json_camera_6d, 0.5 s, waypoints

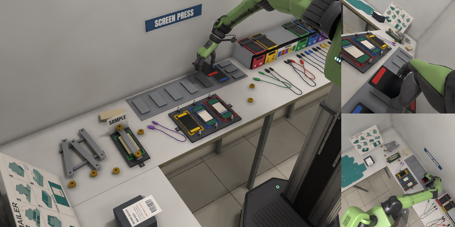R 176 -235 1713, 0 71 70, -83 39 -40, 65, tips 15 7 124, 24 87 126, 6 87 125, -10 40 63. Base. Camera 1128, -1 -71 -70
{"arm": {"position": [0.176, -0.235, 1.713], "rotation": [0.559, 0.582, -0.591, -0.829, 0.390, -0.401], "gripper": 0.065, "thumb": [0.015, 0.007, 0.124], "index": [0.024, 0.087, 0.126], "middle": [0.006, 0.087, 0.125], "ring": [-0.010, 0.040, 0.063]}, "base": [0.000, 0.000, 0.000]}

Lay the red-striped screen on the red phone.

{"arm": {"position": [0.212, -0.086, 1.611], "rotation": [0.566, 0.556, -0.609, -0.818, 0.471, -0.331], "gripper": 0.061, "thumb": [0.015, 0.010, 0.124], "index": [0.023, 0.087, 0.126], "middle": [0.006, 0.086, 0.125], "ring": [-0.010, 0.040, 0.063]}, "base": [0.000, 0.000, 0.000]}
